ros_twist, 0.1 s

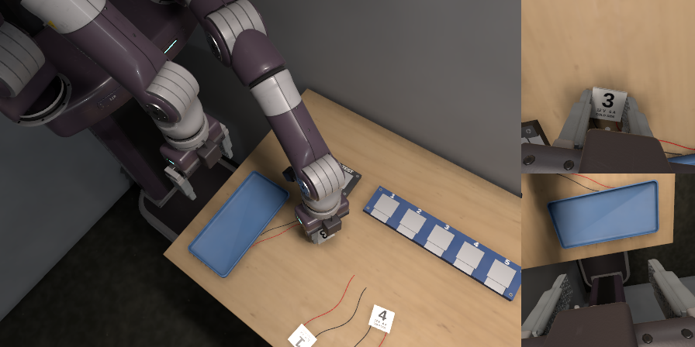R 401 -102 199, 0 0 -100, 0 -100 0, 94. L 606 -18 14, 8 -3 -100, -41 -91 0, 39. Camera 732 -261 806, -36 31 -88, 78 61 -10

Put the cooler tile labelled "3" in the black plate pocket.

right_twist: {linear: {x: 0.000, y: 0.000, z: 0.000}, angular: {x: 0.00, y: 0.00, z: 0.00}}
right_gripper: {position: 0.094}
left_twist: {linear: {x: 0.002, y: 0.001, z: 0.034}, angular: {x: 0.00, y: 0.00, z: 0.00}}
left_gripper: {position: 0.035}
